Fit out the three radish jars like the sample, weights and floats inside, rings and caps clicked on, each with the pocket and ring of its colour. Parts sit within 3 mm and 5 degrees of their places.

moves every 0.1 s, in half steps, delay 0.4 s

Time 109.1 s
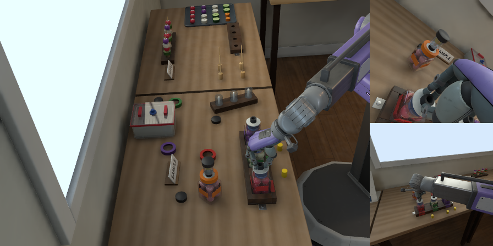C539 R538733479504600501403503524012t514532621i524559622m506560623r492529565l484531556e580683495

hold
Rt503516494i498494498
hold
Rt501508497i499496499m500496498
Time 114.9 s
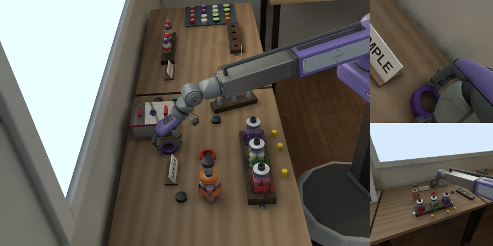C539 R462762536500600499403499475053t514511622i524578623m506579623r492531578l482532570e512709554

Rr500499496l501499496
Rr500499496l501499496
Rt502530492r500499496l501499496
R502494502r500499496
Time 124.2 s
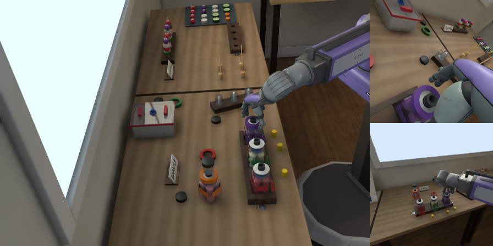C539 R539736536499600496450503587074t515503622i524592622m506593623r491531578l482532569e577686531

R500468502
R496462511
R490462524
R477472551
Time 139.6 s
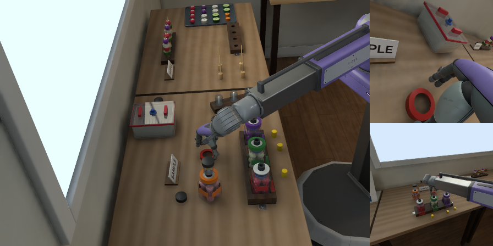C539 R498757524501600500442500581074t515503622i524592622m506592623r491531578l482532570e538704516

R502528500498500500500t500507500i500488501m500493500
R502526500t500510500i500487500m500490500
R502514502t500510500i500490500m500489500
Ri500496500m500489500
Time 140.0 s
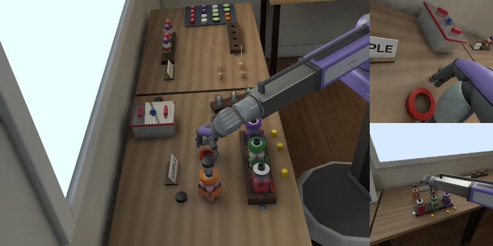C539 R498757524500600501442500581073t515504622i524591622m506592623r491531578l482532570e538704516

R501502504t500499500m500498500
Rt501512498i499492499m500495498r500499497l501500498
R500500502t502524495i498487498m500490497r500499496l502499496
Rt502529494i498485498m500488497r500499496
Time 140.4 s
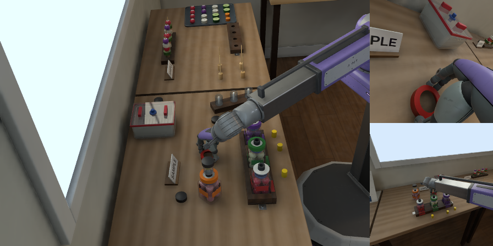C539 R498762523500600500442500581053t515511622i524579623m506581623r491531578l482532570e538708516

Ri498481497m500484496r500499496l502499496
Rt502530492i498480497m500483496r500499496l502499496
Rr500499496l501499496
Rr500499496l501499496
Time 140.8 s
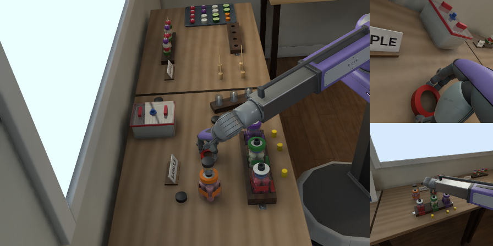C539 R498762523500600500442500581051t515513622i524578623m506580623r492530576l483531568e538708516

R500494502m499484496r500499496
R502484502r500499496l500500498
R509468494r500499496
R521454482
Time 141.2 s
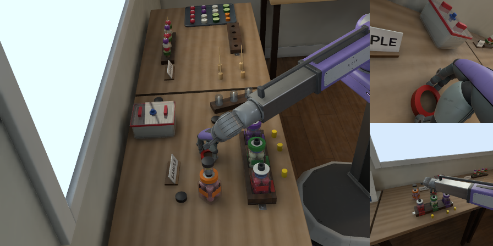C539 R498762523500600500442500581050t515513622i524577623m507579623r492529572l484530562e538708516

R536442465498500498500r500500496l501501499
R550436450495500497500
R560430440495500497500
R565432435495500497500r500500497l500501499
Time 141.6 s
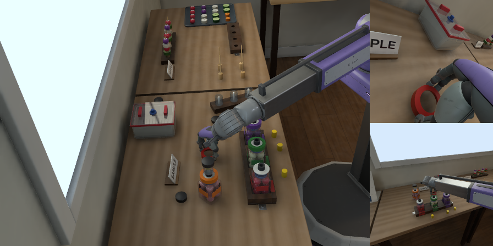C539 R499758522500600500442500581050t515513622i524578623m506579623r492528568l483529559e539706516

R567436432495500497500
R566438430495500495500
R568442430495500495500
R570444430495500495500
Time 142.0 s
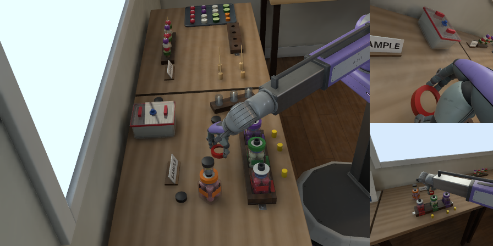C539 R509745511501600497442503581050t515513622i524578623m506579623r492528566l484530558e546695509

R570450430495498495500
R568458430493500495500
R559472438
R546494455495500497500
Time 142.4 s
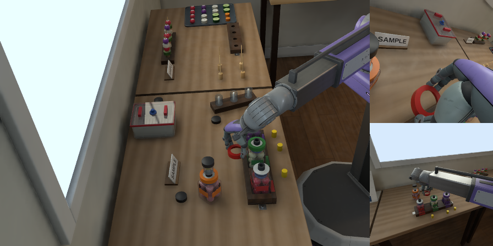C539 R523733496504600494442507581050t515513622i524578623m506579623r492528565l483531557e557684498

R531512470
R516522487
R504520497
hold
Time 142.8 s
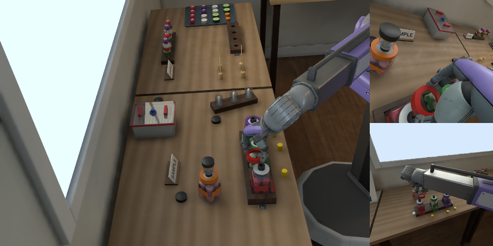C539 R536726483506599491442511581050t515513622i524578623m506579623r492528565l483531557e567676487

hold
hold
hold
hold
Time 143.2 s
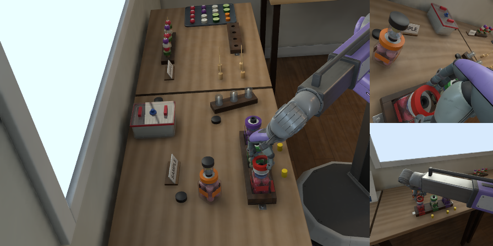C539 R539730479507599490442512580050t515513622i524578623m506579623r492528565l483531557e570679484

R501500504
R499504504t501530491r500501498
R498508502498500500500
R496510503
R498510502498502498500
R500508502
R502504500
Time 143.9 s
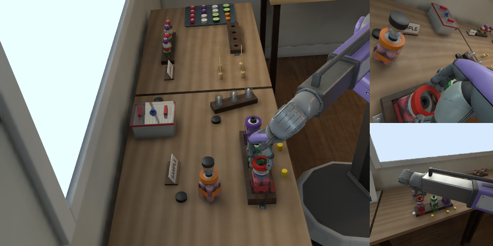C539 R538731480507599490442512580050t515513622i524578623m506579623r492528564l483531557e570679484

R504502499
R504502497503498504500
R504504499507498507500
R504506499512500510500
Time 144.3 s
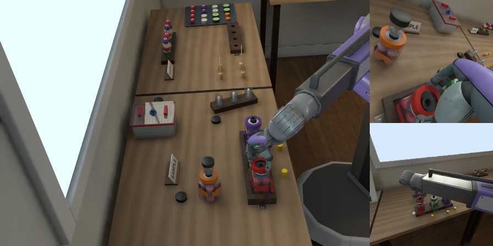C539 R538733479507599489443514581050t515513622i524578623m506579623r493529564l483531556e569681484

R504506499512500510500
R502506500509500506500
R500508502505500503500
R501506504502500502500
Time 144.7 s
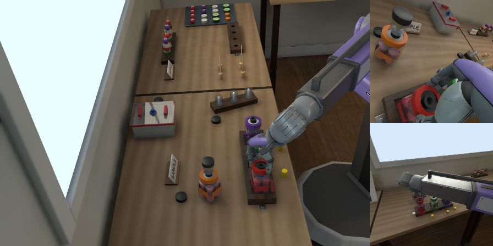C539 R538734479505599491442510581050t515514622i524578623m506579623r493529564l483531556e571682483

hold
hold
R500502502
R500508502t504542483i498473494m500477493r499500499
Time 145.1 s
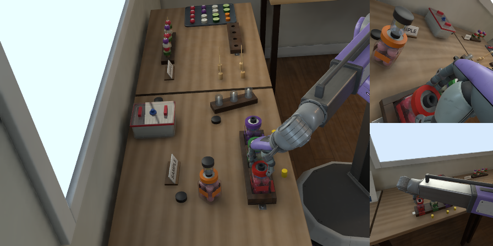C539 R538736479501600498441502581050t515514622i524578623m506579623r493529564l483531556e573686479

R500514502t505548479i497469492m500473491
R500520502t505548478
R500524502t505548478
R500526502m499472490
R500526502
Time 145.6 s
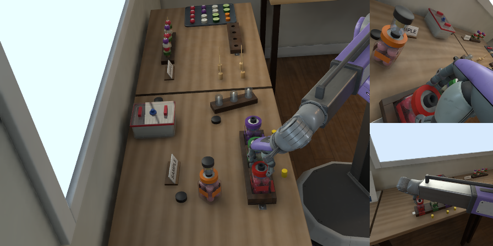C539 R538736479500600498441501581050t515514622i524578623m506579623r492529564l483531556e573686479

R498526502
Rt505547479i497470493m500473491
R500514502
R500504502t505546481i497471494m500474492
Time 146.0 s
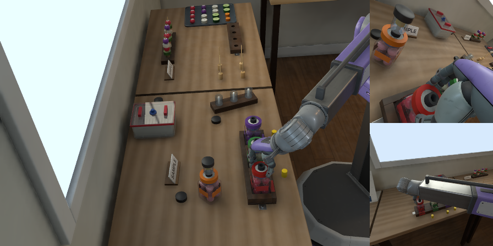C539 R539737479499600498441501581049t515514622i524578623m506579623r492529564l483531556e573687479

R498500502t504545482i496472494m499475492
R498496502t504544482i496473494
Rt504542484i497474495m499476493
Rt504540485i497475495m500477493
Rm501478493
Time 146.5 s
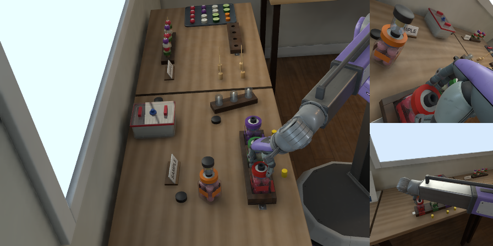C539 R539736479500600498441501581049t516514623i525577623m506579623r492529564l483531556e573687479

Rt503536488i497477496m501480494
Rm500479494
Rt501520496i499488499m500489498
R500496502t500501500i501500500m499500500r500500499l500500499
Rt500499500i500501500m500501500r500500499l500500499
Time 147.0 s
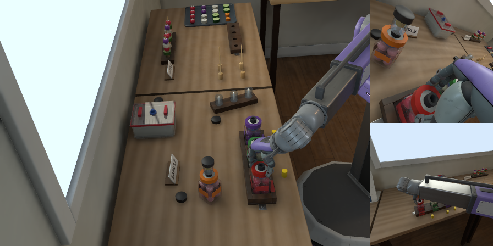C539 R538736479500600498441502581049t516514623i524578623m505579623r492529564l483531556e573686479

Rr500500501l500500501
Ri499501500m500501500r500500501l500500501
Rt500500499
R503496504t500497499i500505500m500505500
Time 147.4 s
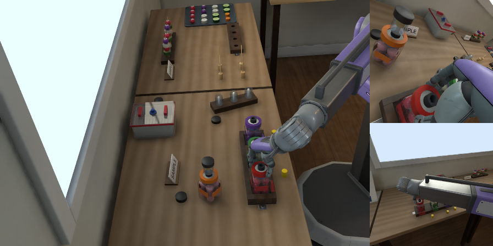C539 R538736479500600498441502581053t516512623i524579623m506580623r492529564l483531556e573686479

R501494504t500494499i500508500m500508500r500500503l500500506
R501492504t500493500i500509500m501510500r499502509l500500509
R500490502t500497500i500504500m501506500
R500482502t500501500m501501500r499501506l500501507
R500470502i500499500r500501504l500502504
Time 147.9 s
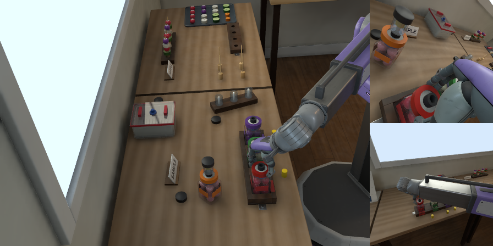C539 R538736479500600498441502581059t516510622i524583623m505584623r492529565l482531557e573686479

R500462508500502500500m500497500r500501503l500501502
R499462516r500501503l500501502
R497466539500504500500l500500503
R496472566500508500500
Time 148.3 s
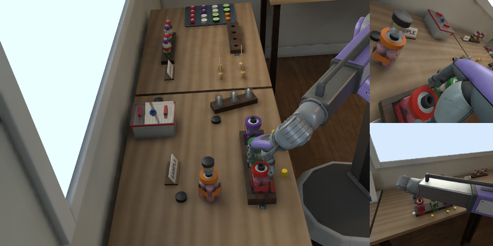C539 R538733479500600498441502581069t515506622i524589623m507591623r491530574l482531566e573684479

R493478591500510500500
R492484607500512500500
R491488616502514500500
R491492616502514500500
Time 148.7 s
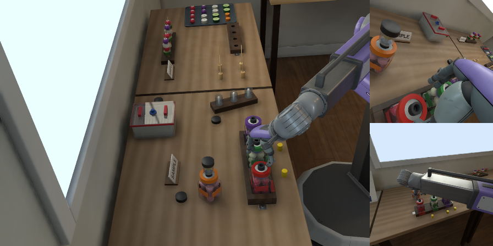C539 R538726484500600498443502582066t515507622i524588623m506589623r491531578l482532569e572678482

R491496616502514502500
R491498616502514502500
R490500618502514500500
R490502618502514500500
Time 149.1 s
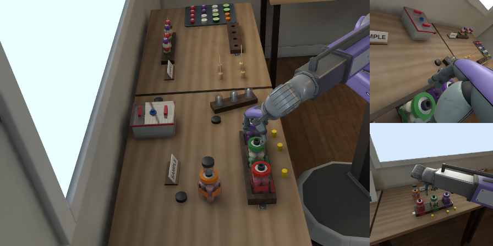C539 R536723505500600498451502587066t515507622i524588623m506589623r491531578l482532570e571676499

R490504618500514500500
R489506616502514500500
R489508614502514500500
R491510616502514500500
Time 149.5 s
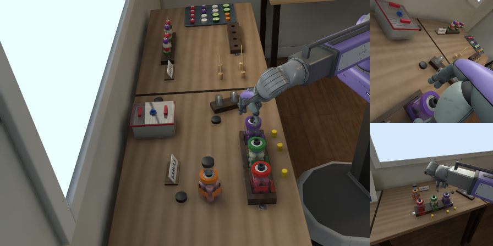C539 R534723528500600499459501591066t515507622i524588623m506589623r491531578l482532570e569676518

R491512616502514502500
R491514616502514502500
R489518614502514500500
R491522612502514500500
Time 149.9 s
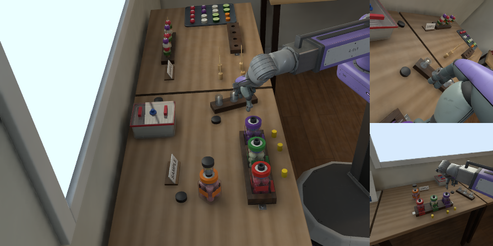C539 R532725552500600499468501595066t515507622i524588623m506588623r491531578l482532570e566677537

R491530612502512500500
R492536607502512502500
R491544593502512502500
R493552573502510502500
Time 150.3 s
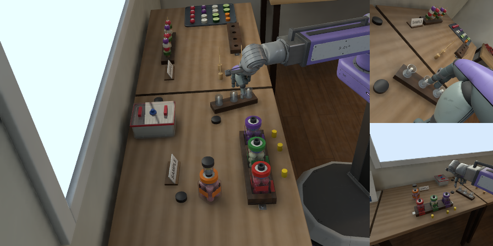C539 R530728575500600499478501598066t515507622i524588623m506588623r491531578l482532570e564680555

R494550546
R498540521
R501526506500500500500
hold
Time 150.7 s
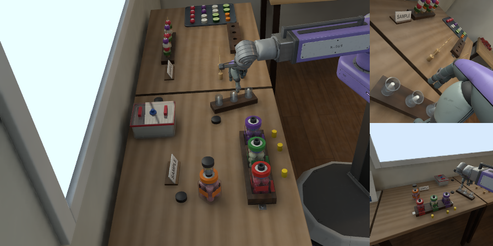C539 R529737595500600500486500599066t515507622i524588623m506588623r491531578l482532570e561686572

hold
hold
hold
R498512498t500501500i500498500m500498500
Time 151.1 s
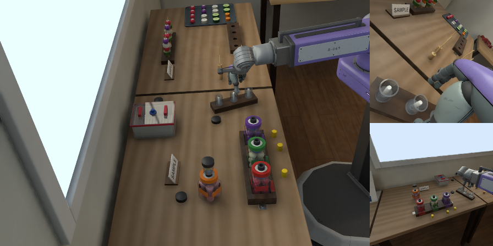C539 R528744599500600500488500599066t515507622i524588623m506588623r491531578l482532570e560693576

R495526497t500505500i500494500m500495500
R497532496t499508500i500491500m500492500
R500526500t499510500i500490500m500490500
R500520502t500509500i500489500m500489500
R500512502i500489500m500489500
R500506500t500505500i500489500m500489500
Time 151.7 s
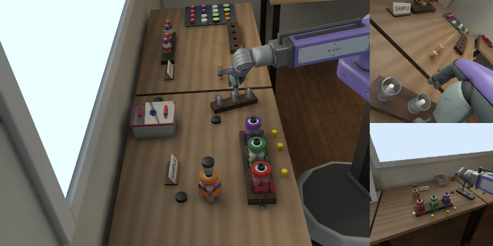C539 R528747599500600500487500599063t516508622i524585623m506587623r491531578l482532570e560695576

Rt500505500i500491500m500489500
Rt500506500m500494500
Rt500508500i500496500
Rt500503499m500497498
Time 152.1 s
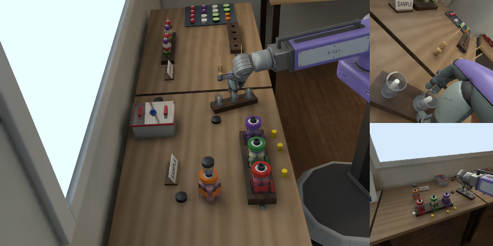C539 R528751599500600500487500599039t515519622i524572623m506574623r491531578l482532570e559699576

Rt501509497i499493499m500493497r500499497l501500498
Rt502515495i498490498m499489496r500499496l502499496
Rt502518495r500499496
Rt501512497i499495499m500494498r500499496l502500496
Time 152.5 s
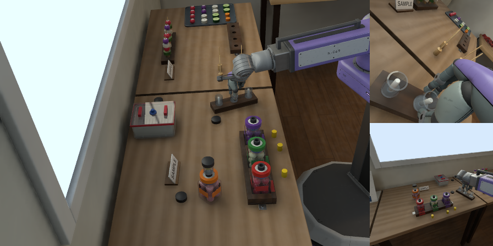C539 R528751599500600500487500599027t515523622i524565623m506566624r491531578l482532570e559699576

Rm500495498r500499496l502500496
Rr500499496l501499496
Rr500499496l500499496
Rr500499496l500499496
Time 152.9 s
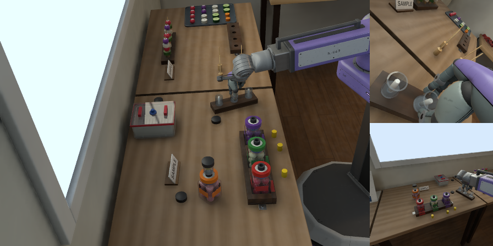C539 R528751599500600500488500599025t515523622i523562623m506563623r491531575l483531567e559699576

R500492502r500499496
R502482502r500499496l501500498
R502470500r500500496
R503460493
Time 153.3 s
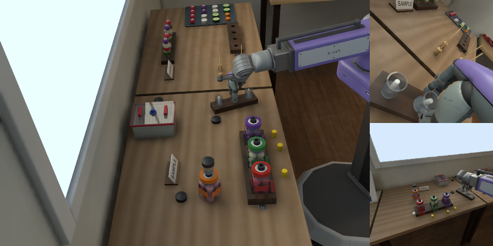C539 R528751599500600500487500599025t515523622i523563623m506564623r492529571l484530561e559699576

R504452479500498500500r500500496l500501499
R508448456500494500500
R514446434500490500500t501513496m500494498
R517444417500488500500t501515496i499494499m500493498
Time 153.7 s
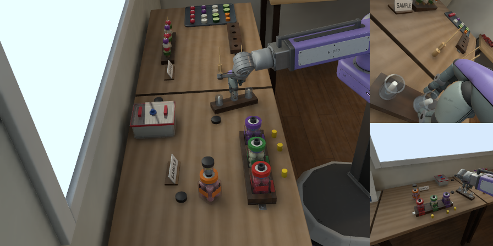C539 R528748599500600500488500599025t515523622i523563623m506564623r492528567l484530558e560697576

R519446409500488500500t501517495i499493498m500492497r500501498
R520448403500486500500t501518495i499492498
R520450401500486498500
R520452401500486498500t501517495
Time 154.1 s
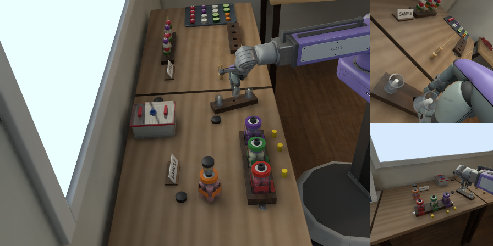C539 R529738590500600500484500599025t515523622i523563623m506564623r492528565l483531556e562688569

R519456399498486498500
R519458399498486500500
R520464401498486500500
R519470405498486498500
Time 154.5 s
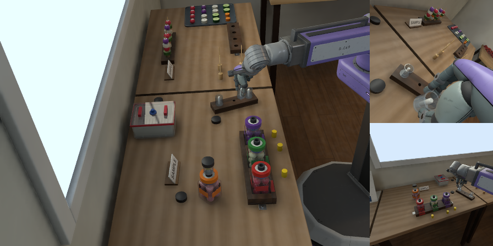C539 R533727571500600501475499597025t515524622i524563623m506564623r492529564l483531556e567680554

R517480417498488498500
R512492437498492500500
R509504460498494500500
R505516483
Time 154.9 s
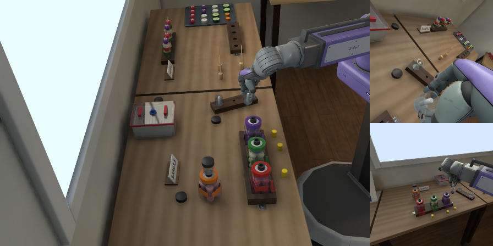C539 R537719550500600501466499594025t515524621i524563623m506564623r492529564l483531556e571673538

R501516496
hold
hold
R501500504
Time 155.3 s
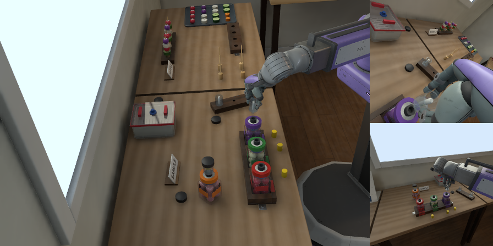C539 R540717536500600501460499591025t515524621i524563623m506564623r492529564l483531556e574671527

hold
hold
hold
R499500504498500498500
R497504507495500495500t503517495m499491496
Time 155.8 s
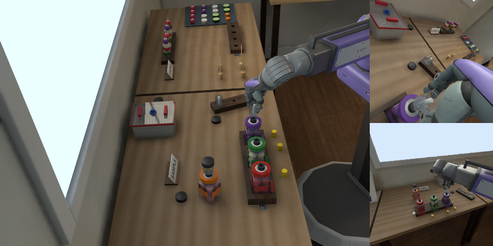C539 R540719535500600500459500591025t515524621i524563623m506564623r492529564l483531556e574673527

R496506509493500493500
R498508509493500493500
R499510506495500495500
R499512504
R500510502t500516495m500493497
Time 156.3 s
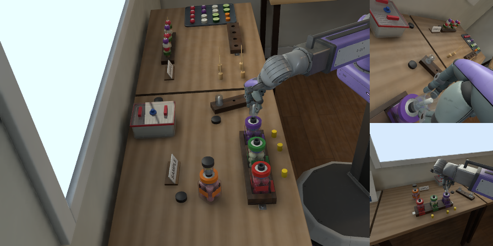C539 R539720536502600498459503591025t515524621i524563623m506564623r492529564l483531556e573673528

R500510502t500511497i499494498m500495498
R500510502
R501510504
R501510504i499494499
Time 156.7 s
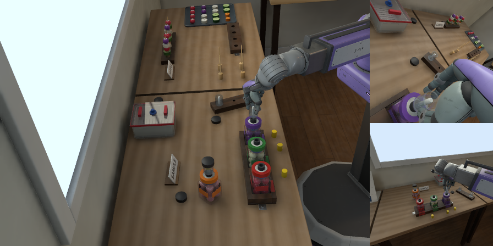C539 R539723537505600495459507591024t516524622i524563623m506563623r492529564l483531556e571674530

R500508502
hold
hold
hold
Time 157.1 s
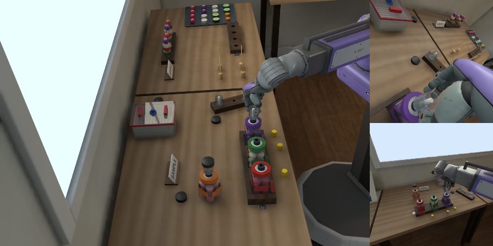C539 R539725537505600495459507591025t515523621i524563622m506564623r492529564l483531556e572676530

Rt500506499i499497499m500497499r500500499
Rt500501500i500500499m500501500r500500501l501500500
Rt500499500i500501500r499500500l500500499
R500498502r500500499l499500500
Rt500499500i500501501m500501500r500500499l500500501
Rt500499500i500501500l500500501
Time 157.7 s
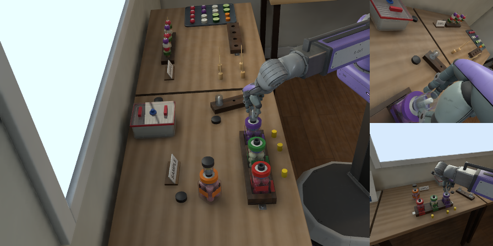C539 R539726537505600495459507591025t515523621i524563623m506564623r492529564l483531556e572677530

R500496502t500495500i500505500m500505500r500500501
R500494502t500495500i500509500m500509500r500500505l500499505
R501490504t500497500r499501509l500500510
R501486504t500500501l500500507
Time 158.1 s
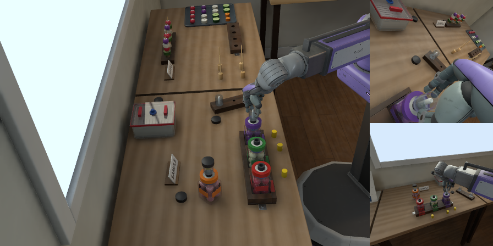C539 R539726537505600495459507591029t515522622i524565623m506566623r492529565l483531556e571677530

R500476502t500502501r499502506l500500506
R502468502t500503500r500501503l500502506
R514470508500506502500r500501503
R527480513502514502500r500501502
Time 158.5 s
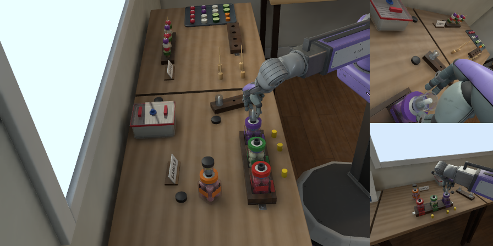C539 R539725537505600495459507591041t515517622i524573624m506574623r492529570l483530561e571676530

R549502521504524501500l500501502
R564524528505534503500l500500502
R572552535505538503500
R569576534507536503500
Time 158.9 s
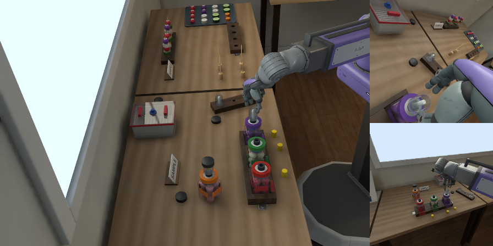C539 R540720537505600495460506592040t515520622i524575623m506575623r491531577l483532568e572672530

R558594526506530501500
R542602518504522501500
R525598514502514500500
R514586510
